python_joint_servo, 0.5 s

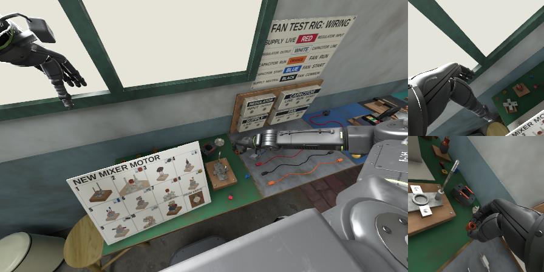R joints 87 76 -124 111 44 -17 38, 459 -311 891, 7 3 -100, 88 46 8, 13, tips 12 25 105, 20 52 106, 6 50 105, -8 34 49, -18 34 44. L joints 149 44 -124 110 100 -68 59, 499 177 1287, 0 0 -100, -100 0 0, 81, tips 13 10 103, 18 -89 104, 3 -90 105, -11 -90 102, -24 -88 86. Torso joints 792. Base. Camera 128 -25 1460, 63 -20 -75, -31 -95 0
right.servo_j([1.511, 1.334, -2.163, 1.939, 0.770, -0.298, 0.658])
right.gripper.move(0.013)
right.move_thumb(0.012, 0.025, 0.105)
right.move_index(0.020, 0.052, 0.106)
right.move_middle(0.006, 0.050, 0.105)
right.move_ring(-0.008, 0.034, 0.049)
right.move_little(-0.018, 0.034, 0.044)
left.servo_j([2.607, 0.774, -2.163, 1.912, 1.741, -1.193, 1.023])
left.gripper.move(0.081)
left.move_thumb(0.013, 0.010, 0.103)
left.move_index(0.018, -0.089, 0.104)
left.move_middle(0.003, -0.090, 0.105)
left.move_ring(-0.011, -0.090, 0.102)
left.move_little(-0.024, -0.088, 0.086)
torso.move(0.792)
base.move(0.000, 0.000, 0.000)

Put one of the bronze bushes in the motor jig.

right.servo_j([1.659, 1.424, -2.071, 2.284, 0.943, -0.502, 0.498])
right.gripper.move(0.000)
right.move_thumb(0.014, 0.038, 0.101)
right.move_index(0.019, 0.045, 0.104)
right.move_middle(0.005, 0.045, 0.103)
right.move_ring(-0.008, 0.035, 0.047)
right.move_little(-0.018, 0.035, 0.043)
left.servo_j([2.606, 0.773, -2.162, 1.908, 1.742, -1.194, 1.021])
torso.move(0.791)
